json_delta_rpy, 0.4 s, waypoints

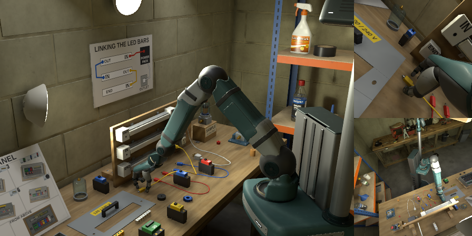R 465 -383 15, 0 0 -100, 70 -71 0, 22, tips 15 21 124, 15 72 125, 6 43 74. Base. Camera 581 1018 822, -17 -93 -33, -98 18 0

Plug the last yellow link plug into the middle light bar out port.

{"arm": {"position": {"x": 0.0, "y": 0.0, "z": -0.1}, "rotation": {"roll": -0.1, "pitch": 0.0, "yaw": 0.0}, "grip": 0.12, "thumb": {"thumb_x": 0.0, "thumb_y": 8.4, "thumb_z": -1.1}, "index": {"index_x": 1.0, "index_y": -6.4, "index_z": -0.5}, "middle": {"middle_x": 0.0, "middle_y": 0.0, "middle_z": -3.0}}}
